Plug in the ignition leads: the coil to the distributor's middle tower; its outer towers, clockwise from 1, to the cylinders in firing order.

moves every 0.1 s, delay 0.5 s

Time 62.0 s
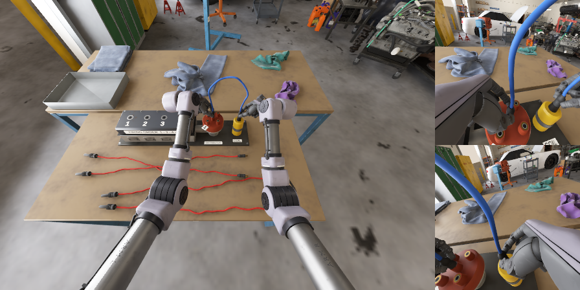C559 R530633372428569505526520595002t515535624i521558625m505545563r488543556l472540551e549620268 L493633372561579492503488401000t513464623i521442625m505455563r488457556l472460551e464612272 E500559

hold
R500499499 L500509498
R500499500 L501504499
R500498501 L500500501
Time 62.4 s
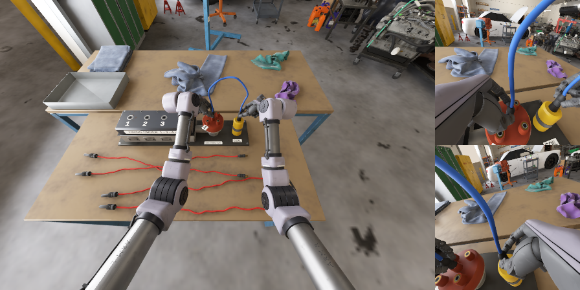C559 R530633372428570505526520595002t515535624i521558625m505545563r488543556l472540551e549620268 L493633372561579493503489401000t513464623i521442625m505455563r488457556l472460551e464612272 E500559

R500497501 L500497502
L500497502
L500497502
hold
hold
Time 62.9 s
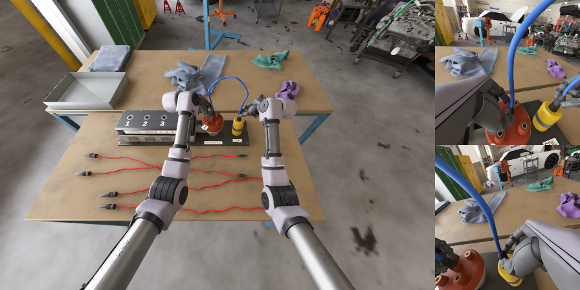C559 R530633372428570504526520594002t515535624i521558625m505545563r488543556l472540551e549620269 L493633372561579492503487401000t512464623i521442625m505455563r488457556l472460551e464610273 E500559

Rt508533484i497468481 Lt509468485i497531483
R500499501t504517494i499483493 L500498502t505484495i499516494
R500501501t501500500i500500501 L500499501t501500500i500499500
Rt501499500i500501500 Lt500501500
